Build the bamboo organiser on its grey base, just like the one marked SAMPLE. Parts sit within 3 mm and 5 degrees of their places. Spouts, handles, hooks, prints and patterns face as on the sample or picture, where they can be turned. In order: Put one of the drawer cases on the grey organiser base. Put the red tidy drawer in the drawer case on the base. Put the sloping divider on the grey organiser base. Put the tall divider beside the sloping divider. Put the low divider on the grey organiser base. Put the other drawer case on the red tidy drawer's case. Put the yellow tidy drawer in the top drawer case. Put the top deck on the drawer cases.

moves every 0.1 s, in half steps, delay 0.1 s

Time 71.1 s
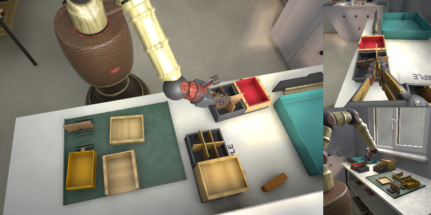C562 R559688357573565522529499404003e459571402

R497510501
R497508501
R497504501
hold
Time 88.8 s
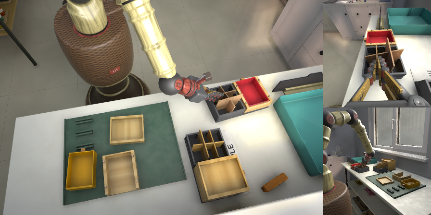C562 R555695367573565522529500404003e459570404

hold
R498496499500500500500
hold
hold
hold
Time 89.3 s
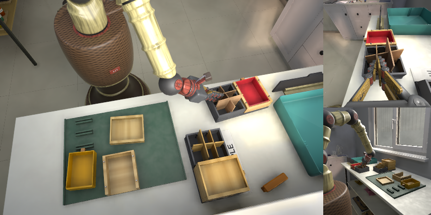C562 R555695367573565522529500404003e459570404

R497496501
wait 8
R497498501500500500511
R497500501
R497502501
hold
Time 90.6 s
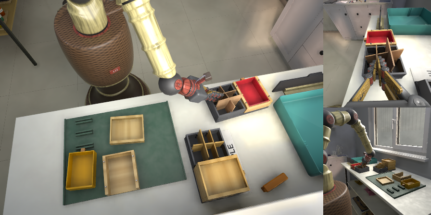C562 R555695367573565522529500404006e459570404

hold
hold
R497490501
R496480500
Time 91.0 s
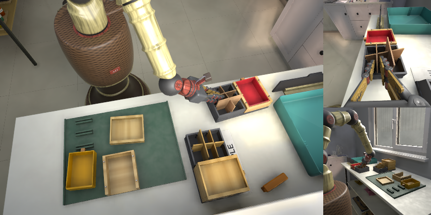C562 R555696367573565522529500404017e459570404

R494462499
R492440499
R489422500
R486406498500502500500
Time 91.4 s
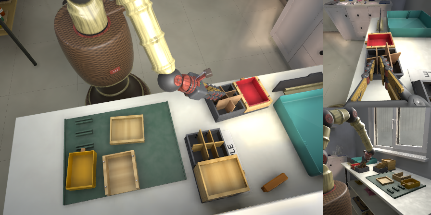C562 R554685366573565522529500404017e456564407

R476408490499512502503
R462424477500530504500
R449452467499546506500
R443478462501554507500
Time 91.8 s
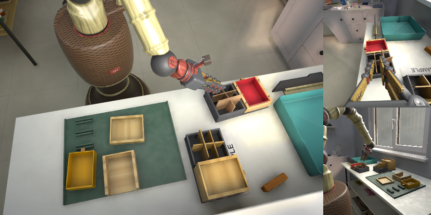C562 R546670361574567504506500400020e447552416

R441498461501558507500
R443508460500558509500
R443510460500560509500
R441510461503560508500
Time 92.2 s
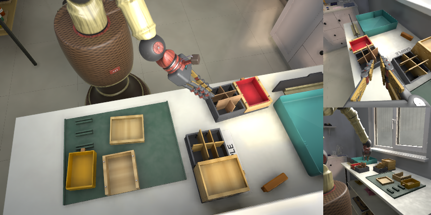C562 R535672353566571476466500406020e441547425

R441510461504560506500
R441508461502560505500
R441508461500560504500
R440510463501560503500
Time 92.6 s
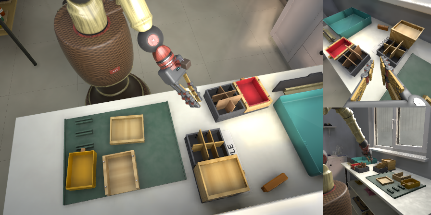C562 R524674345550573453432500427020e436551433

R440510463502560501500
R440510463500560500500
R440508463498560499500
R440510463498560499500e507544503
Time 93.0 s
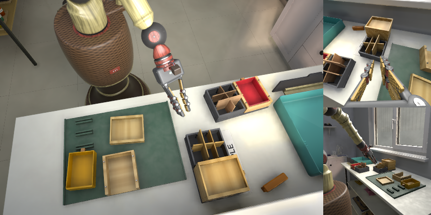C562 R513676338531573439410500456020e431564441

R440508463496560500500
R441510461496560500500
R440510463496560500500
R440508463496560500500
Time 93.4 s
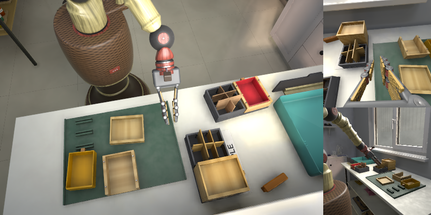C562 R500678330500571430400500500020e435569439

R440508463496560500500
R440510463497560503500
R440508463497560503500
R439508465497560503500
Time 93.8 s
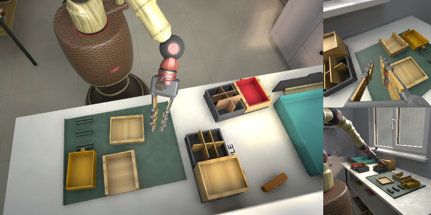C562 R489680322471570434408500540020e443574430

R439510465495560502500
R441508465495560502500
R441508465497560503500
R440508467498558504500
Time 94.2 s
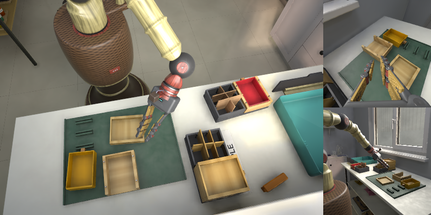C562 R479681316448568448429500570020e451581418

R440508467498558504500
R440508467497558503500
R442510468497556503500
R449514471498550504500
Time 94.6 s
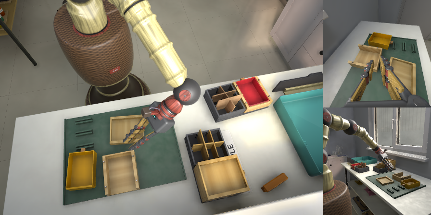C562 R466684308429565475467500594020e457591403

R461514479498538504500
R475514487499522502500
R486510496499510502500
hold
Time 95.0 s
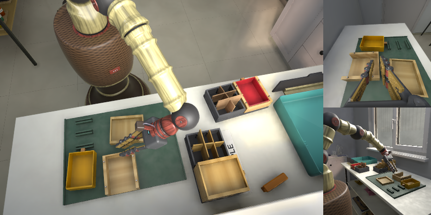C562 R462687306425564486481500598020e458598394

hold
hold
R497498501
hold
hold
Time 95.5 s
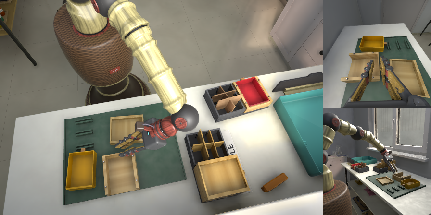C562 R462687306425564486481500598020e458599394

R493502501
R488508503
R479518504
R474524504
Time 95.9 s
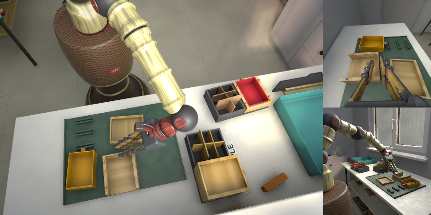C562 R460690306425564485481500598020e457599394

R477530503502500501500
R485532500
R489534500
R489530500
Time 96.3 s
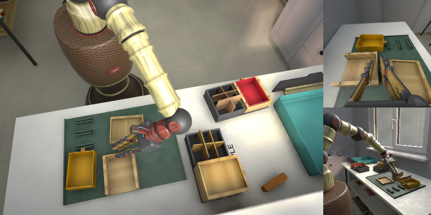C562 R457696306424564486481499598020e457602392

R491524500
R493516501
R496508500
hold
